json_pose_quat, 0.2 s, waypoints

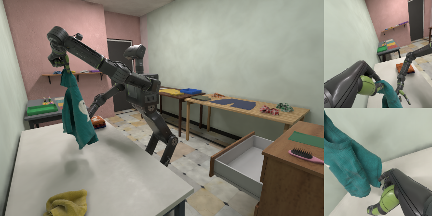R 492 30 912, -26 94 -24, 96 27 1, 53, tips 15 -1 124, 15 90 125, 6 44 75, -10 41 66, -21 39 60. L 536 120 1345, -24 -34 -91, -31 91 -26, 0, tips 16 -38 125, 17 -50 125, 6 -45 63, -10 -43 56, -22 -42 51. Base. Camera 642 1142 1370, -57 -78 -27, -81 59 -2
{"right": {"position": [0.492, 0.030, 0.912], "rotation": [0.490, -0.474, -0.628, -0.374], "gripper": 0.053, "thumb": [0.015, -0.001, 0.124], "index": [0.015, 0.090, 0.125], "middle": [0.006, 0.044, 0.075], "ring": [-0.010, 0.041, 0.066], "little": [-0.021, 0.039, 0.060]}, "left": {"position": [0.536, 0.120, 1.345], "rotation": [0.145, 0.138, -0.968, 0.154], "gripper": 0.000, "thumb": [0.016, -0.038, 0.125], "index": [0.017, -0.050, 0.125], "middle": [0.006, -0.045, 0.063], "ring": [-0.010, -0.043, 0.056], "little": [-0.022, -0.042, 0.051]}, "base": [0.000, 0.000, 0.000]}

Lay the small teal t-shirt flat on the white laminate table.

{"right": {"position": [0.490, 0.039, 0.920], "rotation": [0.466, -0.499, -0.626, -0.376], "gripper": 0.036, "thumb": [0.015, 0.012, 0.124], "index": [0.015, 0.079, 0.125], "middle": [0.006, 0.043, 0.075], "ring": [-0.010, 0.040, 0.066]}, "left": {"rotation": [0.145, 0.138, -0.968, 0.153], "thumb": [0.020, -0.079, 0.103], "index": [0.025, -0.012, 0.100], "ring": [-0.010, -0.042, 0.056], "little": [-0.021, -0.041, 0.051]}}
